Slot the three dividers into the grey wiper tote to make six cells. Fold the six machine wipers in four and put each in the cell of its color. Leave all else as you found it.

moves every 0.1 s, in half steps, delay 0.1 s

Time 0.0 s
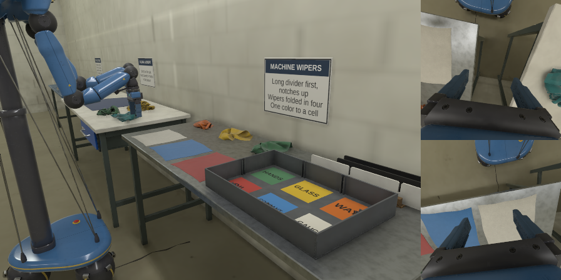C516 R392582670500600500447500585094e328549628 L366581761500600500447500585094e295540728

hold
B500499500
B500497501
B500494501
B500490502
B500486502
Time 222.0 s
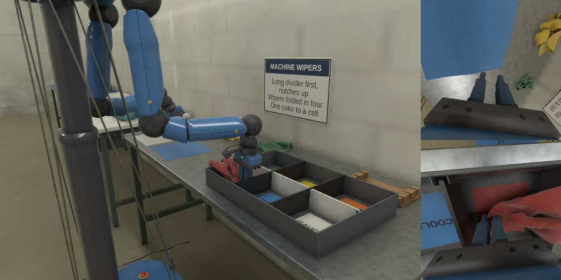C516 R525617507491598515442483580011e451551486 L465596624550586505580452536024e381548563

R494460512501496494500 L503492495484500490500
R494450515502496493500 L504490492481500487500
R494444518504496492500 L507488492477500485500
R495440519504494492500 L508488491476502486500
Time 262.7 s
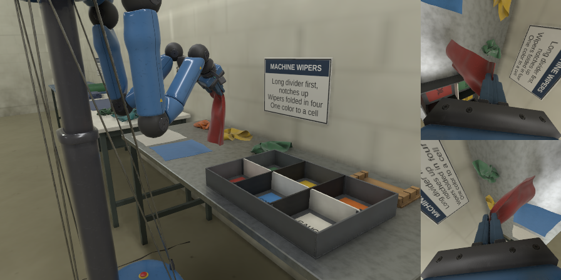C516 R509542574535569563437567461006e451551486 L499542590563574522564434539003e401550578

hold
hold
L497500503502500499500
hold
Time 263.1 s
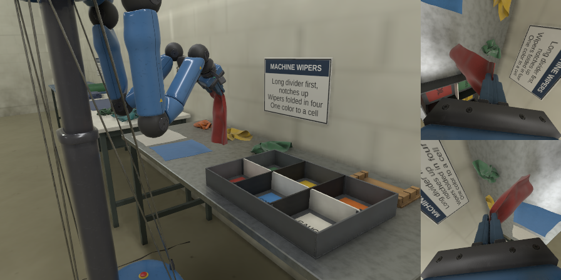C516 R509542574535569563437567461006e451551486 L499542590563574522564434539003e401550578

L498500504
hold
hold
hold
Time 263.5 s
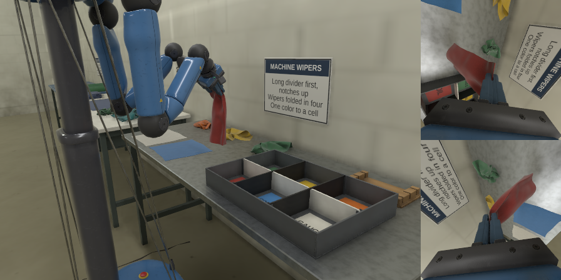C516 R509542574535569563437567461006e451551486 L499542590564574522564433539003e401550578

hold
hold
hold
hold
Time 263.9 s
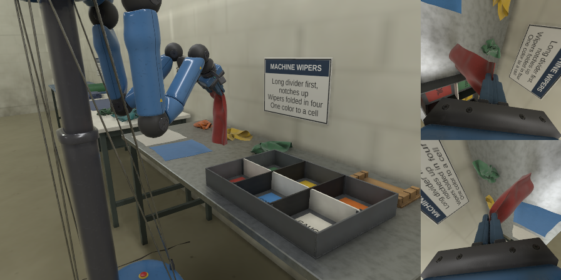C516 R509542574535569563437567461006e451551486 L499542590564574522564433539003e401550578

hold
hold
hold
hold
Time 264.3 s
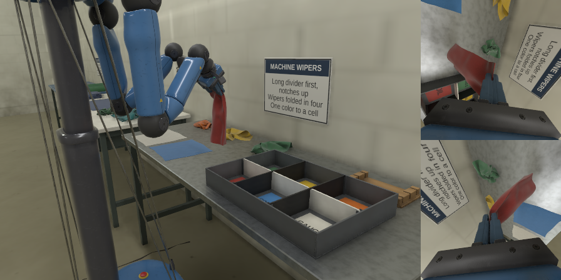C516 R509542574535569563437567461006e451551486 L499542590564574522564433539003e401550578

hold
hold
hold
hold
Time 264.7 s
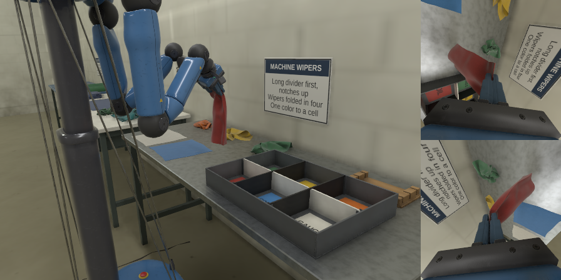C516 R509542574535569563437567461006e451551486 L499542590564574522564433539003e401550578

hold
hold
hold
hold
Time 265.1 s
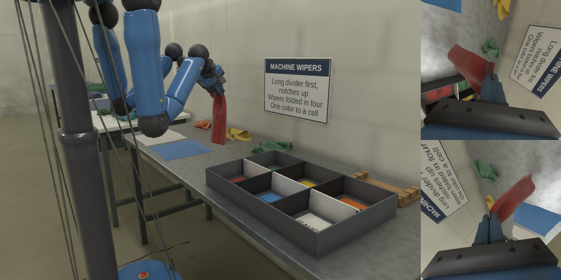C516 R509542574535569563437567461006e451551486 L499542590564574522564433539003e401550578

hold
hold
B499499500
B496495500
B492490500
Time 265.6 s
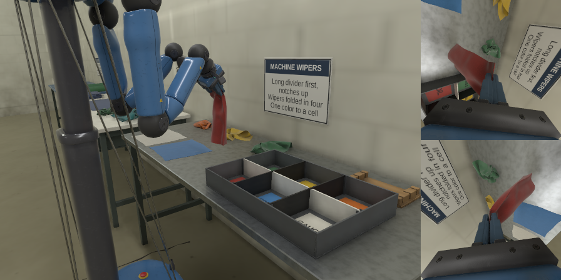C516 R509542574535569563437567461006e451551485 L499542590564574522564433539003e401550577

B488485500
R502498490500502500500 B485480499
B481475499
B478472500
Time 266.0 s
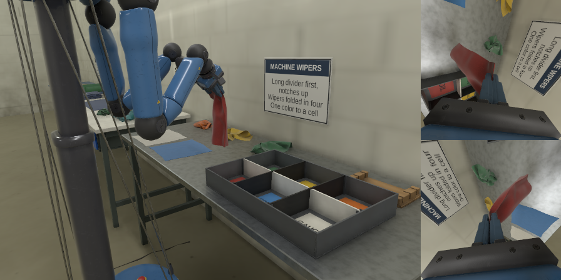C516 R507542563535570563437567460006e450551474 L498542579564574522564433539003e400550566

B476469500
B474466499
B472464499
B471463499
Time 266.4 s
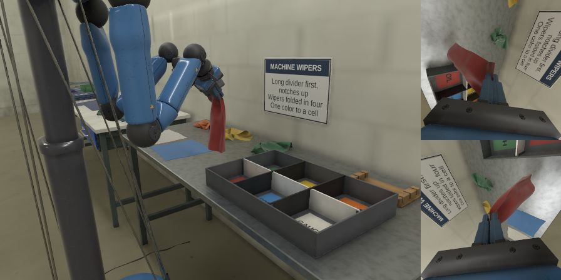C516 R506542546535570563437567461006e449551461 L496542562564574522564433538003e399550553

B470461499
B469461500
B469461500
B471462499
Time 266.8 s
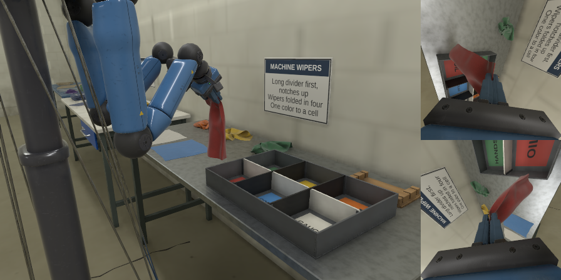C516 R503542521535570563437567461006e446551434 L494542537564574522564433538003e396550526

B472463499
B473466499
B475469500
B478472500
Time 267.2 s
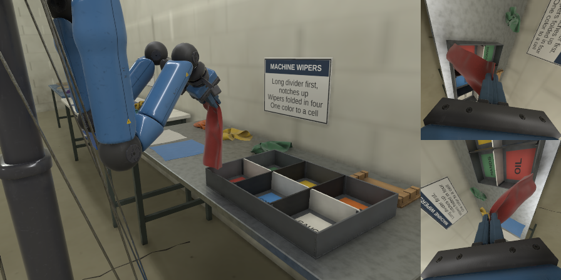C516 R501542501535570563437567461006e443551414 L492542517564574522564433538003e394550506

B481475500
R504498502 B484479499
B488484499
B492489500
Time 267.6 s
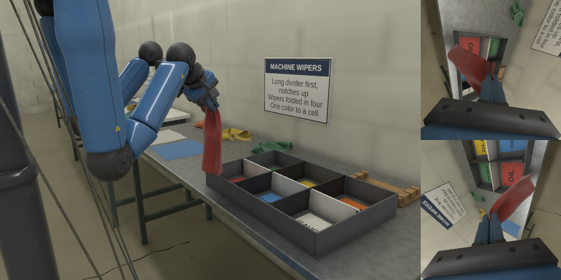C516 R500542489535569563437567461006e442551402 L491542505564574522564433538003e393550494

B495494500
hold
hold
hold
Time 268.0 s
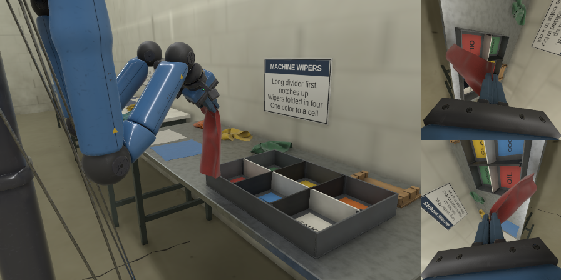C516 R500542488535570563437567461006e442551400 L490542504564574522564433538003e392550492

hold
hold
hold
hold
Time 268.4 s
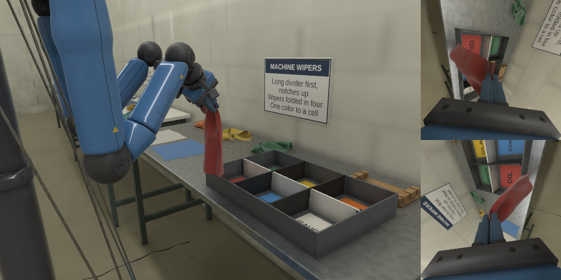C516 R500542488535570563437567461006e442551400 L490542504564574522564433538003e392550492

hold
hold
R498500501500500500500 L498500501500500500500
R500500500 L500500500
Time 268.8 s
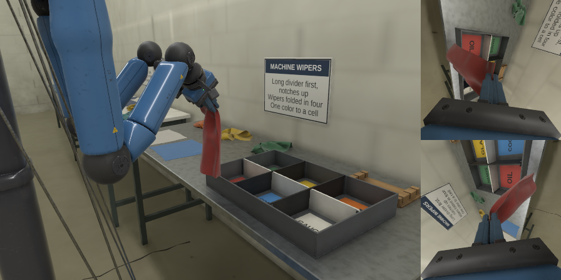C516 R500542488535570563437567461006e442551400 L490542504564574522564433538003e392550492

hold
hold
hold
hold
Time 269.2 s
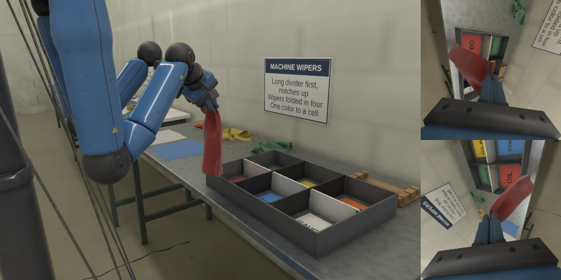C516 R500542488535570563437567461006e442551400 L491542503564574522564433538003e392550492

hold
hold
hold
hold
